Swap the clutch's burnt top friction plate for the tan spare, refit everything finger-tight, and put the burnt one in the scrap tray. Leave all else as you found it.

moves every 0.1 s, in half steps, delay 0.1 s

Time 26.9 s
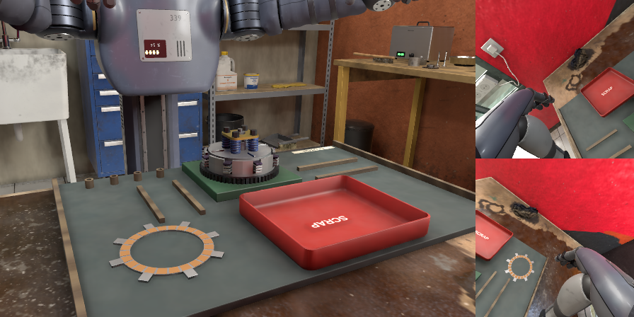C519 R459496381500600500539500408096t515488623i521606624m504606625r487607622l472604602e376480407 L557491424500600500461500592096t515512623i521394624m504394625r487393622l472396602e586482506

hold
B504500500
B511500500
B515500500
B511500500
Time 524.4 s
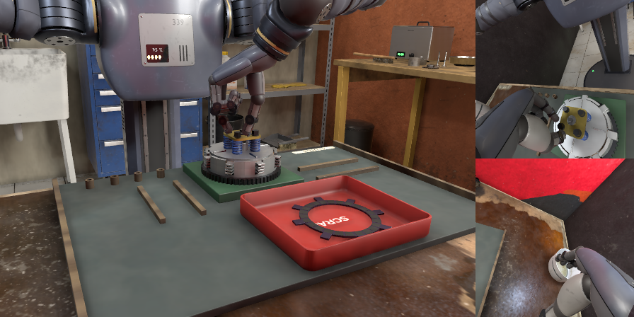C519 R416496376500600500501500400096t515488623i521606624m504606625r487607622l472604602e348487420 L502543410501600500597500477007t516469625i516438625m506456574r490459564l478460559e568482466

L501498502498394501500
R500500500 L500498500498402501500e480394544
L498500501498414501500
L496500501498422501500
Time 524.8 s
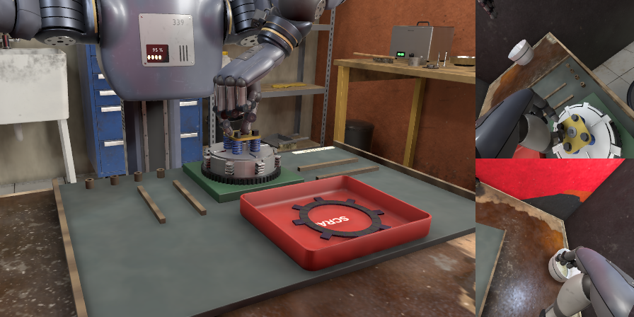C519 R417496376500600500501500400096t515488623i521606624m504606625r487607622l472604602e348487420 L502543410500600501585499553006t515468625i516438626m506456574r490459565l479461560e571465478

L500498500500434500500e365368504
L504496500500454500500e405422504
L503498501500472500500e458470501
L503502501500478500500e480488499
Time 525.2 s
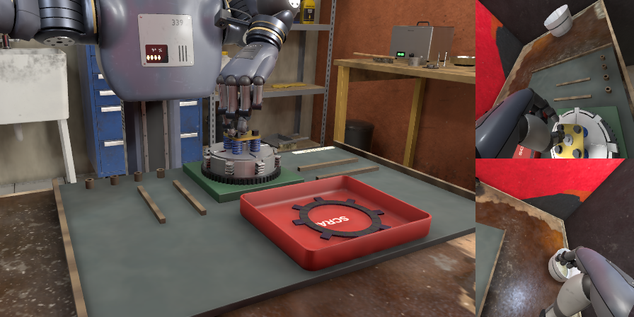C519 R416496376500600500501500400096t515488623i521606624m504606625r487607622l472604602e348487420 L502542410500600500551500586006t515468625i516438626m506456574r490459566l479461560e549441480

L502500499500476500500
L498500501500476500500t500501500
L497500499500478500500
L502500499500478500500
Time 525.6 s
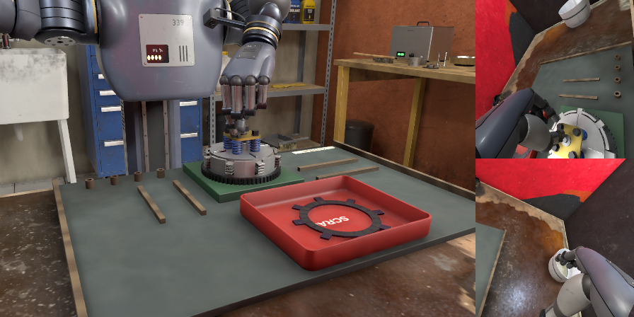C519 R417496376500600500501500400096t515488623i521606624m504606625r487607622l472604602e348487420 L503543411500600501537499593005t515467625i516438626m506456574r490459566l479461560e547440480

L502500499500478500500
L500500500500476500500
L500498500500454500500
L500500500500420500500e488516468
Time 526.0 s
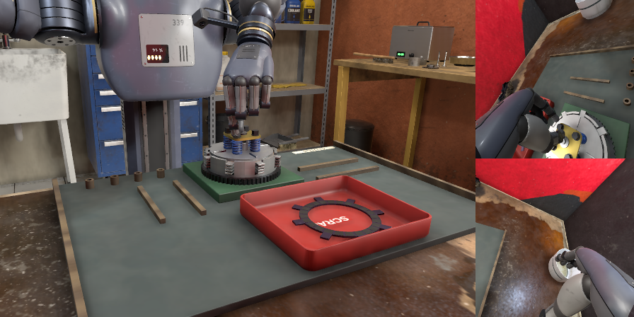C519 R417496376500600500501500400096t515488623i521606624m504606625r487607622l472604602e348487420 L503543411500600501518500598006t515468624i516438626m506456574r490459566l479461560e549442479

L500500500500398500500e492540445
L500502500500392500500e495562431
L500504500500390500500e490578423
L501504502500390500500e470568428
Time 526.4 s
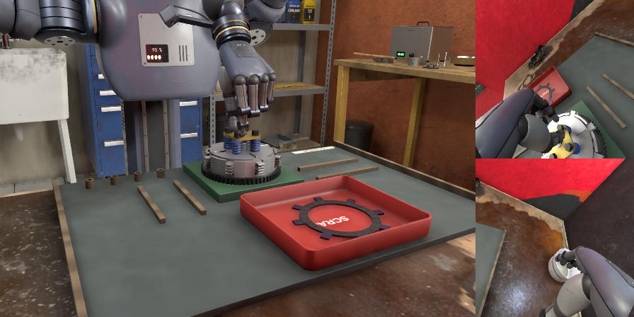C519 R416496376500600500501500400096t515488623i521606624m504606625r487607622l472604602e348487420 L503542410499600500451500587006t515468624i516438626m506456574r490459566l479461560e548450468

L501504502502390499500
L499504503502392499500t500499500i500502500
L498504501502392499500i500506500
L498506501500390500500e455528466
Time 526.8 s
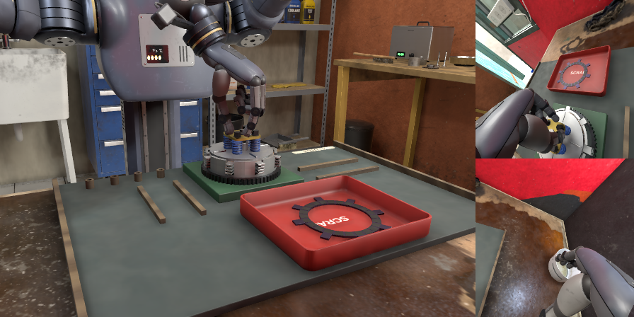C519 R416496376500600500501500400096t515488623i521606624m504606625r487607622l472604602e348487420 L503543411500600499402500522006t515468625i516438626m506456574r490459566l479461560e539461455

L500504500500420500500i501507500
L498502501500466500500i501505500
Lt500495499i501506498l500500499
L499504503501500502500t501490497i502510495m500500497r500500498l500500498
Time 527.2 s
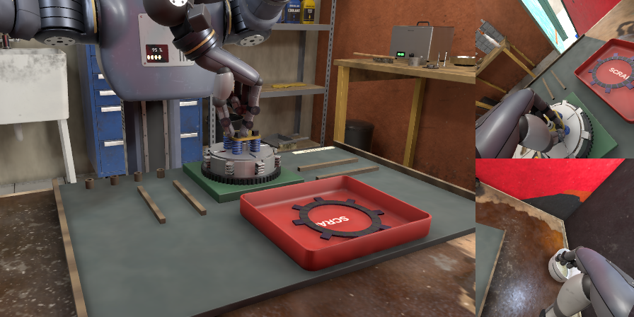C519 R417496376500600500501500400096t515488623i521606624m504606625r487607622l472604602e348487420 L503543411500600500406500465002t515467625i516444627m506456574r490459566l479461560e533465450

Lt501486495i502515493r500500497l501500497
L497502499t501486495m500500497
L499502498500528500500m500500497r500500497l501499497
L500502500500568500500m500500497r500500497
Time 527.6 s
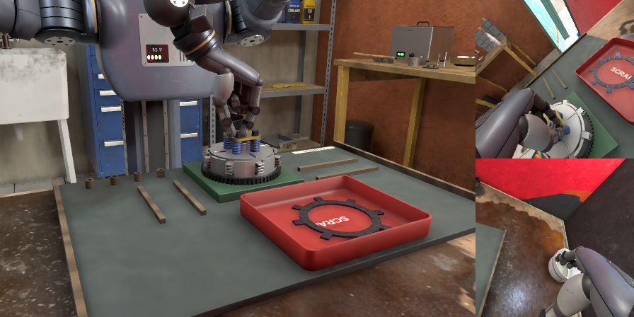C519 R417496376500600500501500400096t515488623i521606624m504606625r487607622l472604602e348487420 L503544411500600500407500464000t515465624i516445625m506456571r490459563l479461557e533465450

L500502500501594502500m500500497l500500498e531474527
L500502500501600502500m500500497r500500497l500500498
L500502500500600500500
L499502498500600500500m500500497r500499497l500499498e560486539
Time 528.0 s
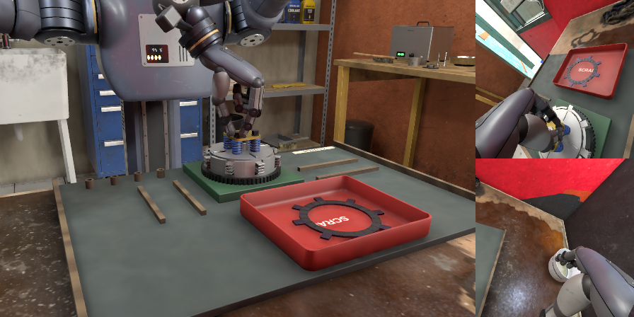C519 R416496376500600500501500400096t515488623i521606624m504606625r487607622l472604602e348487420 L503544411500600500403500525000t516465624i516445625m506456568r490460560l479461555e539461455

L500500500500598500500
L500500500500598500500m500500497r500499498l500499498e575502551
L500502500501598502500
L501502502501598502500e580518559
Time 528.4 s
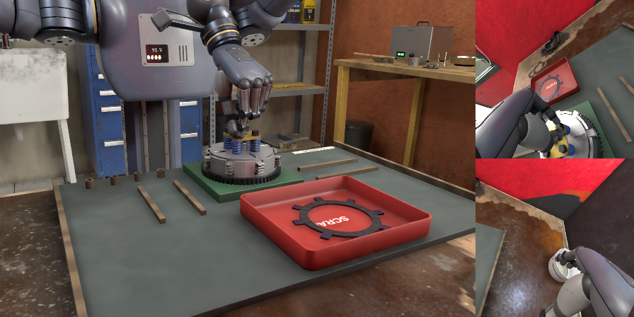C519 R416496376500600500501500400096t515488623i521606624m504606625r487607622l472604602e348487420 L503544410500600501446500584000t516465624i516445625m506456565r490459557l479460552e554459465

L501502502498596501500m500499498r499499499l500499499
L500502500498594501500e553516550
L503502501501586502500e532502539
L502502499501572502500
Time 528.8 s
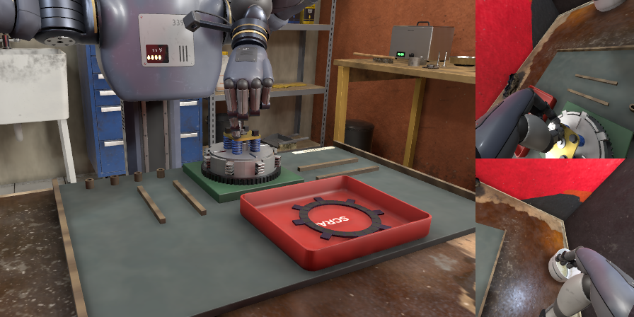C519 R417496376500600500501500400096t515488623i521606624m504606625r487607622l472604602e348487420 L502544411501600500517500599000t516464624i516445625m506455563r490458556l478458551e568463476

L502500499500562500500e524526512
L502500499500558500500e538566505
L502502499501562502500e544602498
L502502499501566502500e532610490
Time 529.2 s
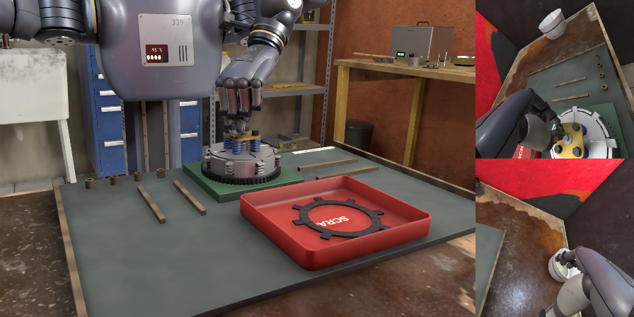C519 R416496376500600500501500400096t515488623i521606624m504606625r487607622l472604602e348487420 L502544411501600500558499581000t516464624i516445625m506455562r490458556l478458551e574470480

L502502499500570500500t499488496r500499500e516608481
L502502499499582498500
L502502499500590500500
L502502499500580500500
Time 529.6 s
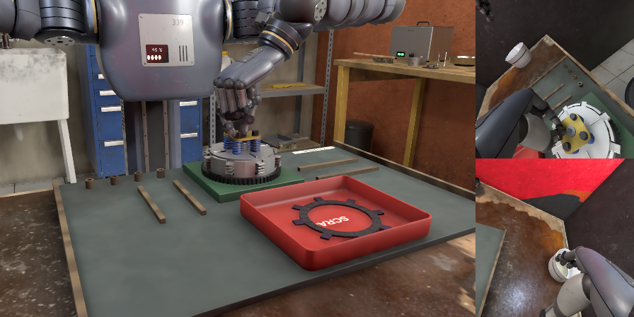C519 R416496376500600500501500400096t515488623i521606624m504606625r487607622l472604602e348487420 L502544411500600500594500534000t516464624i516444625m506455562r490457556l478458551e578491475

L502502499500570500500
L502502499499566498500
L500502500501564497500
L501502502501562497500t497489496i503516494e458500458
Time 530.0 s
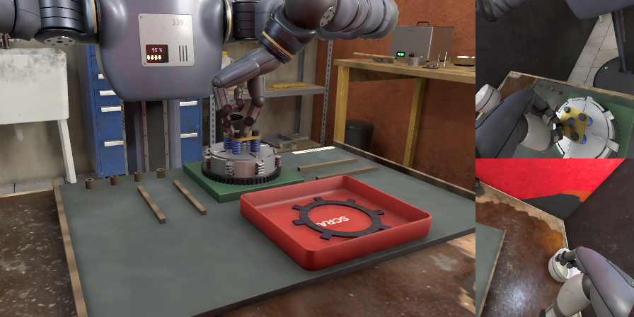C519 R416496376500600500501500400096t515488623i521606624m504606625r487607622l472604602e348487420 L502544411499600499598500479000t517464623i516443626m506455562r490457556l478458551e571498466

Re503504497 L501502504501564497500t499488496
L502502506501564497500e453486460
L505502507501556497500
L509500507500534496500
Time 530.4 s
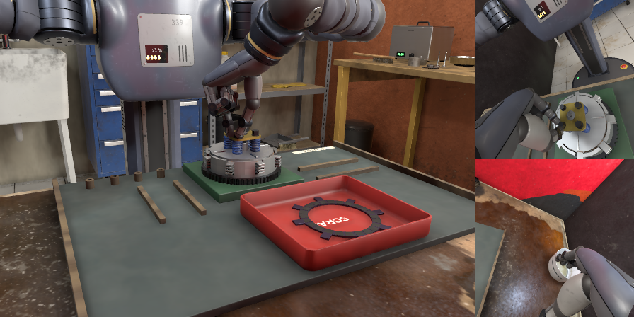C519 R416496376500600500500500400096t515488623i521606624m504606625r487607622l472604602e349488420 L501544410499600500577501436000t515461623i516444626m506455562r490457556l478458551e561498457

L512500508t503492498
hold
Lt502493498
Li503515494
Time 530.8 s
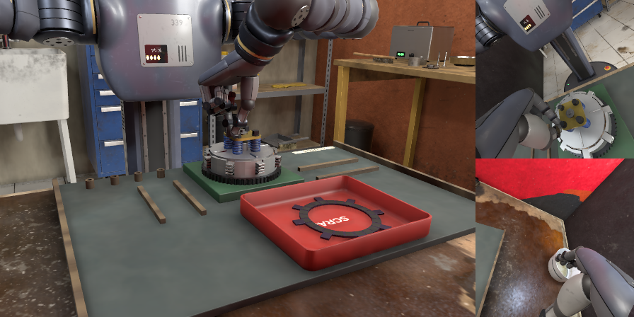C519 R416496376500600500500500400096t515488623i521606624m504606625r487607622l472604602e349488420 L501544410499600499567500426000t514458622i516445625m506455562r490457556l478458551e558497454

L512496508
L514492508i503514495m500500501
L514488508t502499500i501508497m500500502r500501502l500501501
L510482505501494497500t502508502i499497499m500501507r500502507l501503504
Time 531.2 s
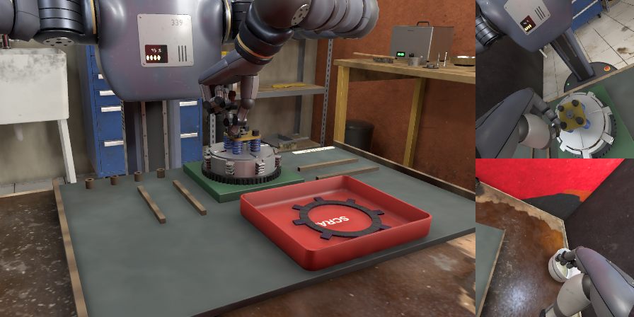C519 R416496376500600500501500400096t515488623i521606624m504606625r487607622l472604602e349488420 L501543410499600500567501426000t513456621i517447625m506455562r490457556l478458551e558497454

L503466503499482498500t503511502i498489501m500503509r500502508l500501506
L498456501499462498500i498490501m500501505r500501507l501501505e526468524
L497472503499434498500t501506501m500500502r500501504
R499498503 L498494505500414500500m500500502r500500502l500500502
